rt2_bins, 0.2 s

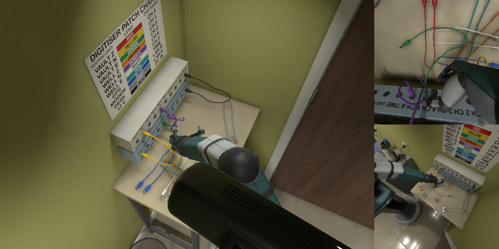R 436 597 990, 62 76 -17, -24 -2 -97, 12, tips 17 28 106, 17 66 107, 6 44 74. Base. Camera -107 192 2004, 49 29 -82, 46 -89 -4

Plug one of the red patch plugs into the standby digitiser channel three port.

0 128 118 129 128 130 122 192 128 121 129 127 135 128 128 128 128 128 128 128
